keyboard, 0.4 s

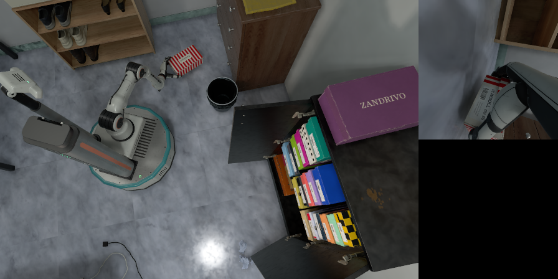R -393 1930 1235, 73 50 46, -54 1 84, 136, tips 24 -18 172, 30 153 173, 6 152 174, -18 158 167, -40 149 145. Base. Camera 1987, -5 96 29, 100 5 0

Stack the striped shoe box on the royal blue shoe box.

> d6 r61 s25 x2 thumb -1 0 -1
